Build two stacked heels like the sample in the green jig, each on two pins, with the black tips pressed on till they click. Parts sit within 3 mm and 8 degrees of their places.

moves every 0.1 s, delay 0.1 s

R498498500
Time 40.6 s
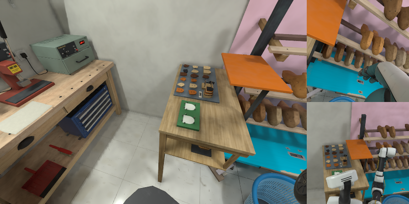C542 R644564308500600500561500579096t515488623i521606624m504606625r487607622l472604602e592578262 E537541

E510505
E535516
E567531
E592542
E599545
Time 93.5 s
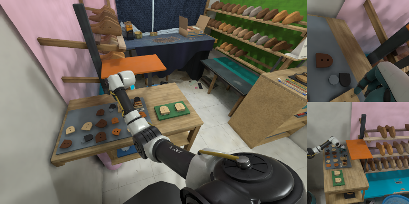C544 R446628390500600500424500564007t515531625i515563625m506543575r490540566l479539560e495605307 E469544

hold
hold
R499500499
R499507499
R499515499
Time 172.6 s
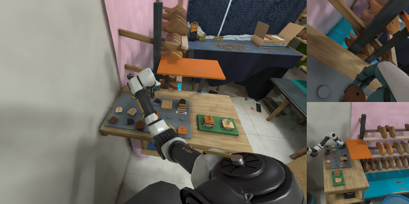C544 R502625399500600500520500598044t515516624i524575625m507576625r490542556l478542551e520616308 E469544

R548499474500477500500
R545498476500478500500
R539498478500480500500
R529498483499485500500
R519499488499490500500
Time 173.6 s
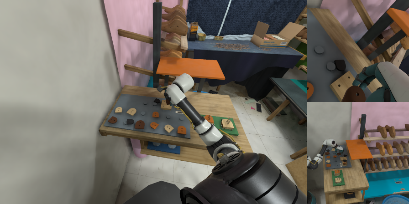C544 R525625386501600500480500598044t515516624i524575625m507576625r490542556l478542551e567614301 E469544

hold
hold
hold
hold
B500500496
B500500485
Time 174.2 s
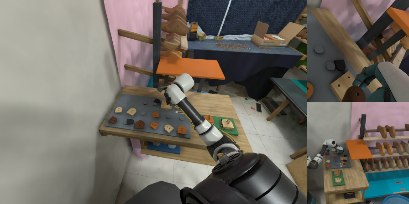C544 R525625386501600500480500598044t515516624i524575625m507576625r490542556l478542551e567614301 E469544

B500500469
B500500453
B500500441
B500500432
B500500428
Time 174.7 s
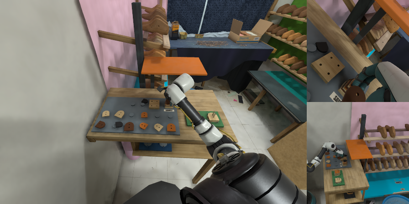C544 R525626386501600500480500598044t515516624i524575625m507576625r490542556l478542551e567614301 E469544

B500500430
B500500436
B500500447
B500500462
R499499500 B500500478
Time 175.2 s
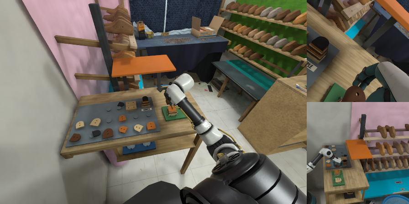C544 R525625386500600500480500598044t515516624i524575625m507576625r490542556l478542551e567614302 E469544

hold
hold
hold
hold
hold
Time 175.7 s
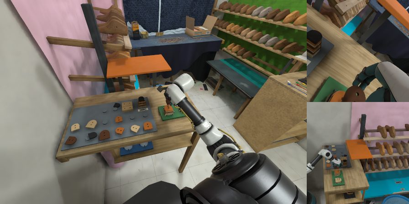C544 R525626386501600500480500598044t515516624i524575625m507576625r490542556l478542551e567614301 E469544

R498508499
R497517499
R497520499500499500500
R497515500
R498511499
R499508499
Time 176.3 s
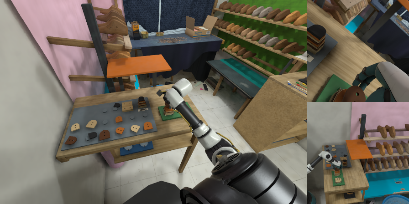C544 R524633387500600500480500598044t515516624i524575625m507576625r490542556l478542551e565618298 E469544

R500504499
hold
R499499499
hold
hold
hold
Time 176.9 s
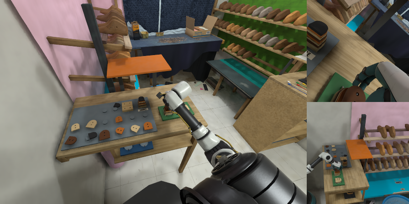C544 R524636387500600500480500598044t515516624i524575625m507576625r490542556l478542551e565618297 E469544

R499505499
R500510499t501509499i499495499m500496499r500501500
R500509499t500503500i499498500m500499500r500501500
Rt500499500i500501500m500501500r500499500
Rt500497500i500503500m500503500r500499500
R499499499t500495500i500505500m500505500
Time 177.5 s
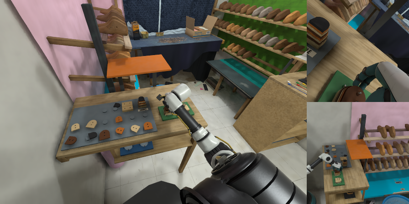C544 R524639387500600500480500598047t515514625i524576625m507577626r490542556l478542551e565619296 E469544

Rt500493500i500509500m500508500r500499504l500498503
Rt500496500i500507500m500506500l500499503
Rt500499500r500499507l501498506
Rl501500503
Rr500500504l500500503
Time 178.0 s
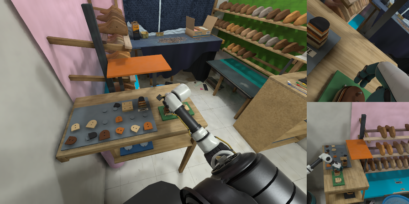C544 R524639387500600500480500598061t515509625i524585625m507585626r490541562l478540556e564619296 E469544

Rl500500502
Rr500500502
hold
Rl500500501
R499491499
R499480499
R492472494500496500500l501499501
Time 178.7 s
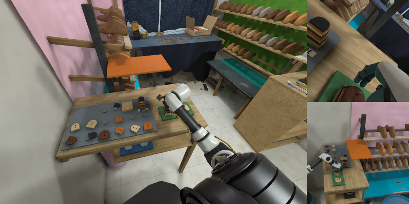C544 R524637387500600500480500598061t515509625i524585625m507585626r490541566l478540559e565618297 E469544

R479473486500489500500
R466480477500482500500i500499500
R456490470500478500500
R453496468500476500500
R452499467499475500500
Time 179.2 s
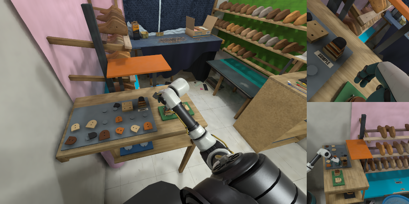C544 R510628377500600501455499589060t515509625i524584625m507585626r490540566l479539560e555622297 E469544

R452499468499474500500
R452499468500474500500
R453499468500475500500
R452498467499475500500
R456502470499477500500
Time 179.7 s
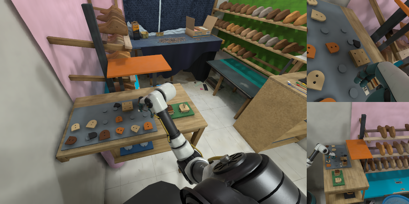C544 R486628361500600501421500561060t515509625i524584625m507585626r490540566l479539560e529628290 E469544

R462510474500480501500
R474518481500486501500
R489520491500494500500
R498517497
R500508499500500500500
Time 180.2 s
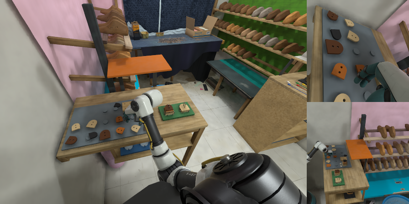C544 R473636353500600500408500540060t515509625i524584625m507585626r490540566l479539560e519630283 E469544

hold
hold
hold
hold
R500506500500501500500
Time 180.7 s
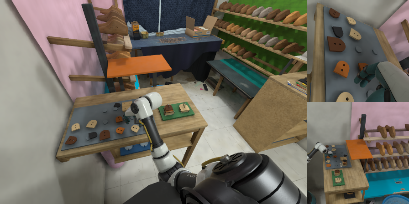C544 R473637353500600500408500540060t515509625i524584625m507585626r490540566l479539560e518630282 E469544

R500514500
R500520500499501500500
R500519500500501500500
R500517499
R499513498
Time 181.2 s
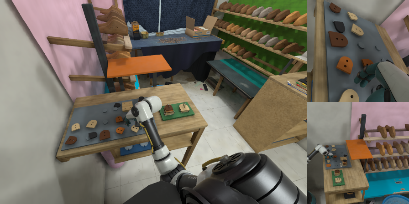C544 R473645353500600500409500541060t515509625i524584625m507585626r490540566l479539560e521631279 E469544

R499507499
R499502499
hold
Rt500505500i500494500m500494500
Rt500511500i500488500m500488500
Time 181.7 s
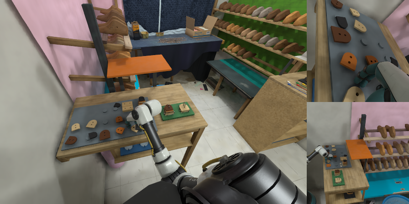C544 R473648353500600500409500541058t515510625i524582625m507583626r490540566l479539560e521632278 E469544

Rt500511500i500488500m500488500
Rt500510500i500495500m500494500
Rt500500499m500499499
Rt500505499i499498500m500497499r500500499l500500499
Rt501509498i499495499m500495498r500500497l500500497
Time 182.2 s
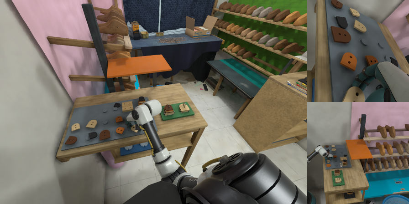C544 R473648353500600500409500541043t515516624i524574626m507575625r490540566l479539559e521632278 E469544

Rt501511498m500494498
Rt501513498i499493498m500493498r500500497l501500497
Rr500500497
Rl501501498
Rt500512498i500494499r499500497l500500498
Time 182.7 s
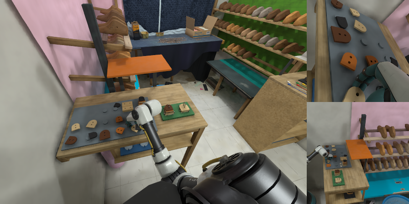C544 R473648353500600500409500541041t515517624i524573625m507574625r491540561l479539555e521632278 E469544

hold
Rr500500497l500500498
R500493499
R500482499
R499468499r500501498l500501499
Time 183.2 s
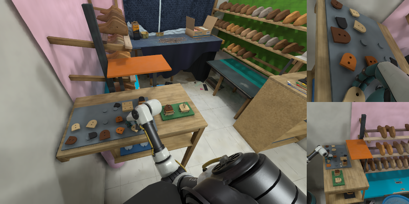C544 R473645353500600500409500541041t515517624i524573625m507574625r491540558l479540553e521631279 E469544

R499456499
R504452503500503500500
R513455509500507500500t501512498r499502499l500501499
R525466516500513500500
R536483523499519500500
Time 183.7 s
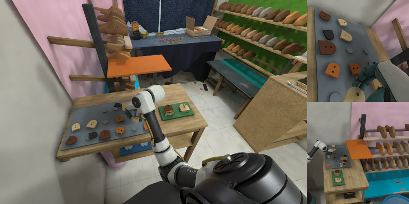C544 R479625357500600500413500550041t515517624i524573625m507574625r490542556l478541551e522627290 E469544

R542495527499522500500
R544499529500523500500
R544499529501524500500
R543499528500523500500
R544498529500524500500
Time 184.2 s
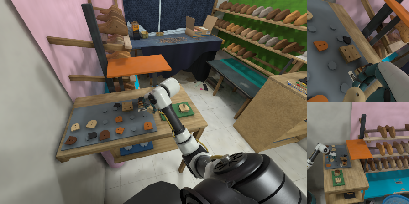C544 R501624371499600499440500580041t515517624i524573625m507574625r490543556l478541551e548623298 E469544

R544498529500524499500
R542498528501523499500
R538498525501520500500
R530499519501516500500
R522499514500512500500
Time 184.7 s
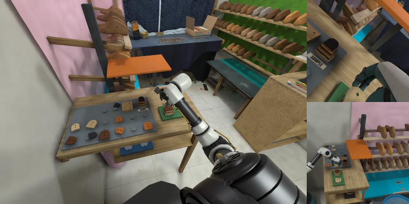C544 R521624384499600500473500596041t515517624i524573625m507574625r490543556l478541551e566615302 E469544

R512498508500507499500
hold
hold
R499499499
hold
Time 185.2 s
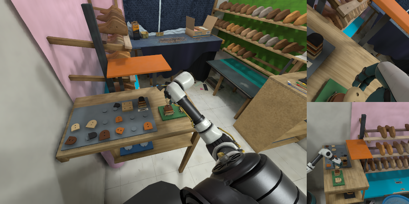C544 R524624387500600500479500598041t515517624i524573625m507574625r490543556l478541551e567614303 E469544

R500501499
R500509498500501500500t502512498i499494499m499494499
R499519498
R499522499500502500500
R499519499
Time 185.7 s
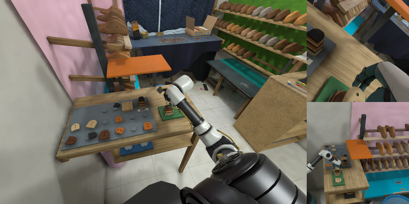C544 R524631386500600499480501598041t516517624i524573625m506574625r490543556l478541551e566616300 E469544

R499513499
R499510499
R499505499
hold
hold
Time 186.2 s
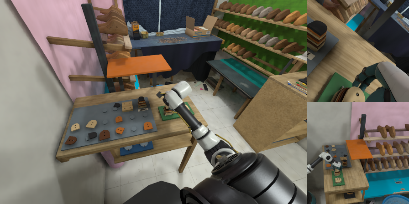C544 R524636387500600499481501598041t516517624i524573625m506574625r490543556l478541551e565618298 E469544

hold
R500502500t500512498
R500505500t500509499i499495499m500495499
R500505499t500503500i500498500m500498500
Rt500499500i500501500m500501500
R499499499t500497500i500503500m500503500
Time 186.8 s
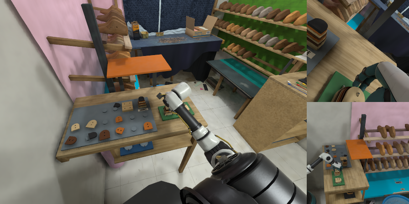C544 R525638387500600499481501598043t516516624i524573625m506574626r490543556l478541551e565619297 E469544

Rt500495500i500505500m500505500
Rt500493500i500509500m500509500r500500503l500500503
Rt500497500i500507500m500506500r500499504l500499503
Rr500498507l501498506
R499498499t499501500r500499504l500499503
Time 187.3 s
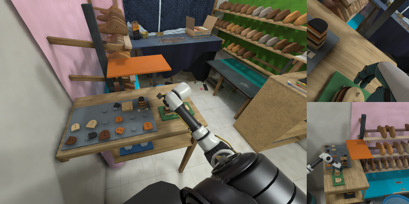C544 R525638387500600499481501598057t516510624i524583625m506583626r490541561l478540555e565619297 E469544

Rr500501503l500500503
Rr500500502l500500502
Rr500500502
hold
Rr500499501l501500501
R499492499r500499501
R499481499
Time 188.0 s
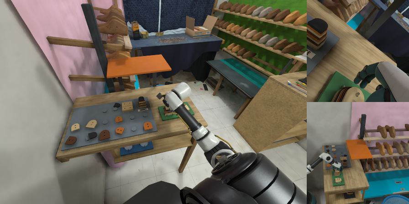C544 R525637387500600499481501598057t515511624i524583625m506583626r490540565l479540559e565618297 E469544

R491475497501495500500t500503500i500498500m500498499
R477477493500487500500t501508500i499496500m500496499r500500499l500500499
R462485489500479500500t500503500i500498500m500499500r500500501l500499500
R453492487500474500500t500499500r500500501
R448497485500471500500i500501500l500500501
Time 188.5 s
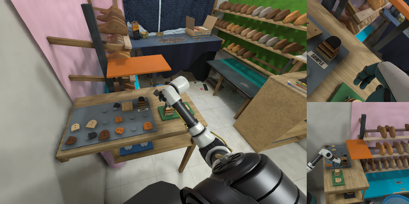C544 R512629383500600500457500590050t515515624i524580625m506581625r490540566l479539559e556619301 E469544

R446498485500470500500
R447499485500470500500
R447499485500470500500
R447498485500470501500
R447498485500470501500
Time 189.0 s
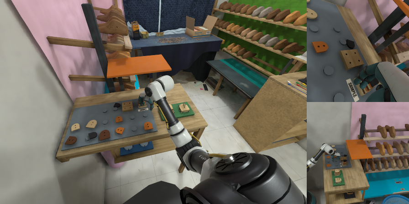C544 R485629376500600500417500556053t515513624i524581625m506581625r490540566l478539560e532621303 E469544

R447498485500469500500
R447498484501470500500
R447498484501470501500
R447498484500470501500
R453502486500473500500
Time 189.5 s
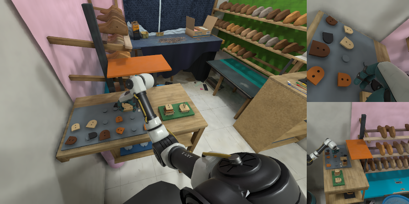C544 R458629369500600500400500505053t515513624i524581625m506581625r490540566l478539560e508614305 E469544

R463510489500479500500
R477517492500486500500
R489520495
R498515498
R500508498
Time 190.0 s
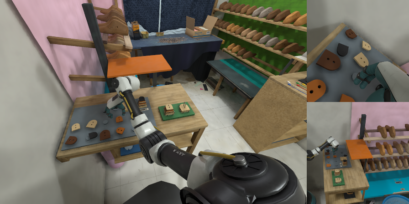C544 R448637366500600499401500484053t515513624i524581625m506581625r490540566l478539560e501611305 E469544

R500500499
hold
hold
R500504499501495500500
R500511500501490500500
R500517500500489500500
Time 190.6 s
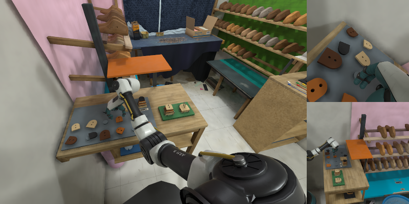C544 R448639367500600500402500479053t515513624i524581625m506581625r490540566l478539560e501610305 E469544

R500519500500490500500
R500518499500494500500
R500515499
R499509498
hold
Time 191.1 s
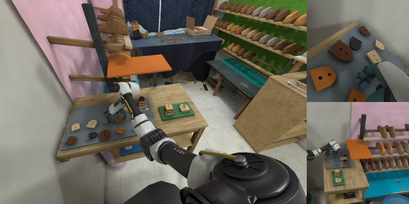C544 R448648367500600500405500468053t515513624i524581625m506581625r490540566l478539560e501609307 E469544

hold
R500498499t500506500i500494500m500494500
Rt500512500i500488500m500488500
Rt500512500i500488500m500488500
Rt500502500i500499500m500499500
